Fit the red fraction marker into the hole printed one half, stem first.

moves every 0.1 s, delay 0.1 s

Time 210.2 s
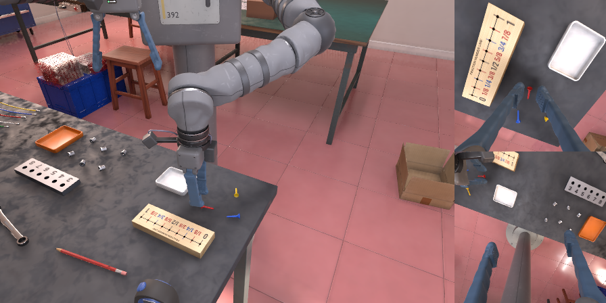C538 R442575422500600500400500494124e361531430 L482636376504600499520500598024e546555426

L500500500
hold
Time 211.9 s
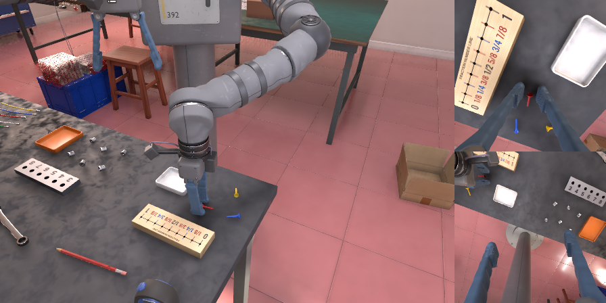C538 R442575422500600500400500494124e361531430 L483643376501600500519500598021e546560427

L500503500500500500490
L500502500500500500494
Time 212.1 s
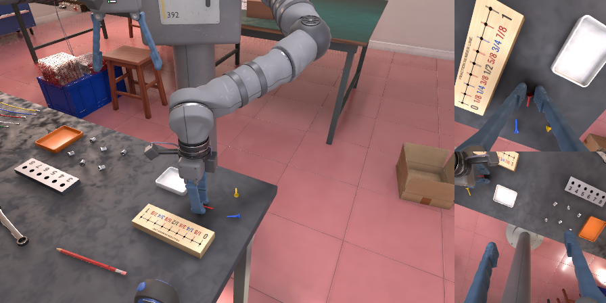C538 R442575422500600500400500494124e361531430 L483643376501600500519500598014e546560427

hold
hold
hold
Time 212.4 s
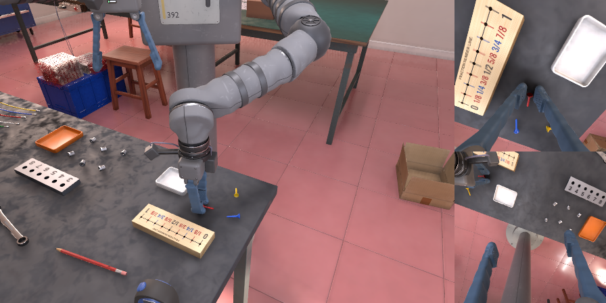C538 R442575422500600500400500494124e361531430 L483643376501600500519500598011e546560427

hold
hold
hold
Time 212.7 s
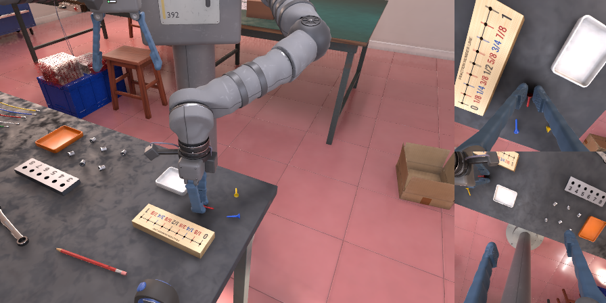C538 R442575422500600500400500494124e361531430 L483643376501600500519500598011e546560427

L499490499500499501500
L498477498500497504500
L496466496501492511500
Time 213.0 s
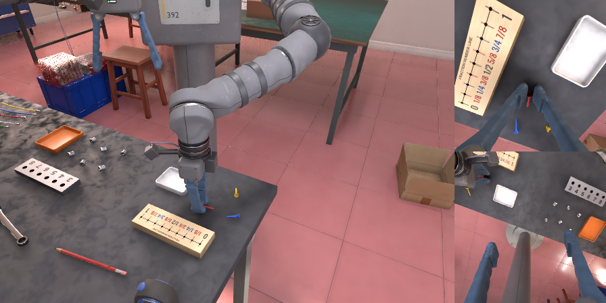C538 R442575421500600500400500494124e361531431 L482640376499600500517501598011e547559427

L494461495502488519500
L492463492502484525500
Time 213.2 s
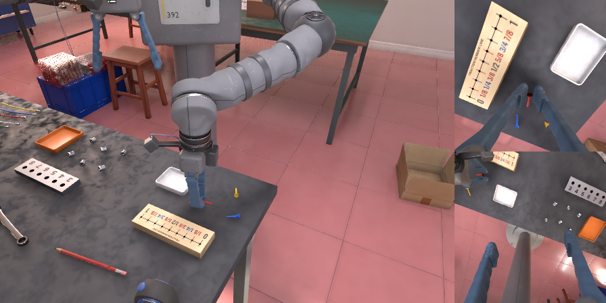C538 R442575422500600500400500494124e361531431 L482635375492600500513501599011e551557427

L490466490502482528500
L488471487501481528500
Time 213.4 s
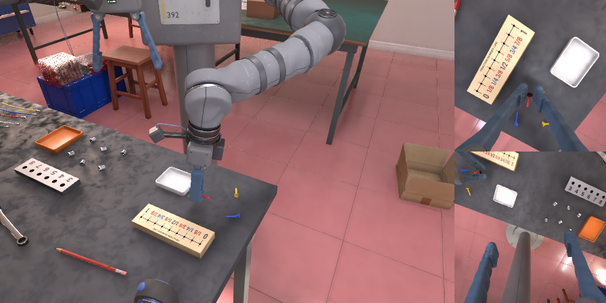C538 R442575422500600500400500494124e361531431 L480629373474597499501501600011e557557429

L487475485499481529500
L487479483497481529500
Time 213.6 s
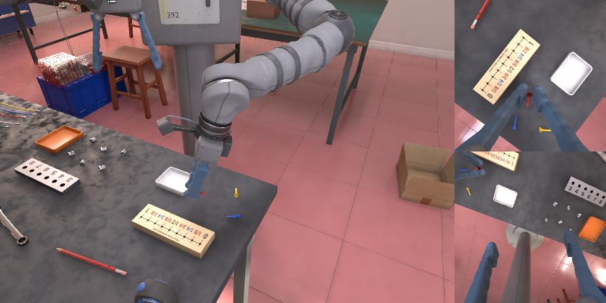C538 R442575422500600500400500494124e361531431 L478625371460592496490500600011e562559431

L487483482495481529500
L487487481494481528500e529527522
